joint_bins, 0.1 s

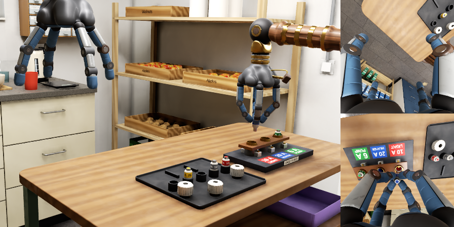R joints 55 25 -63 83 22 -94 -34, 645 -346 1001, 0 0 -100, 74 67 0, 17, tips 0 -19 178, 19 0 179, 0 17 178, -17 0 178. L joints 55 50 -80 94 50 -100 122, 684 306 1170, 0 0 -100, 0 -100 0, 195, tips 0 110 179, 110 0 179, 0 -110 179, -110 0 179. Torso joints 716. Base. Camera -168 723 1283, 74 -64 -21, -64 -76 3

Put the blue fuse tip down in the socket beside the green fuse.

129 130 130 123 130 130 123 3 128 128 128 128 128 128 128 128 128 128 128 128 128 128 128 128 128 128 128 255 128 128 128 128 128 128 128 128 128 128 128 128 128 128 128 128
